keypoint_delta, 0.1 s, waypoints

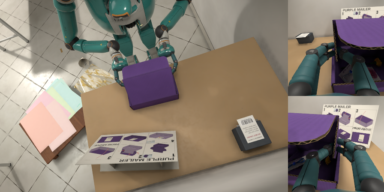R -259 881 376, 32 11 -94, -94 -9 -33, 0, tips 0 -8 145, 12 9 147, -12 6 146. L -25 881 428, 15 11 -98, -99 8 -14, 0, tips 0 7 146, 12 -10 148, -12 -7 146. Base. Camera 1022, -17 93 32, 98 18 0

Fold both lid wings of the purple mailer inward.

R497534507506469500507468500t500510495i500485494m500493497 L498533507498465498498464498t500488494i500517493m500507497 B500500500
